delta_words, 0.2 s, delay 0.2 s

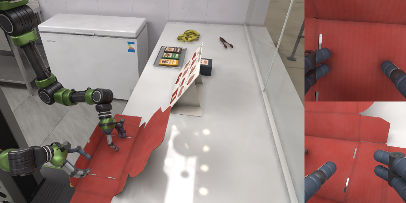R -267 748 604, 77 63 11, 9 6 -99, 50, tips 0 -34 145, 12 33 146, -12 33 147. L -171 839 812, 36 93 -4, -22 5 -97, 68, tips 0 44 146, 12 -40 147, -12 -42 147. Base. Camera 1661, -1 60 80, 100 1 0

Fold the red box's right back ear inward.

R right 63 down 48 near 53 tipaway 12 ccw 13 tipright 12 open 1t500500500i500500500m500499500 L left 5 down 12 away 2 tipaway 1 tipright 3 close 18t500493499i500505499m500505500 B500500500
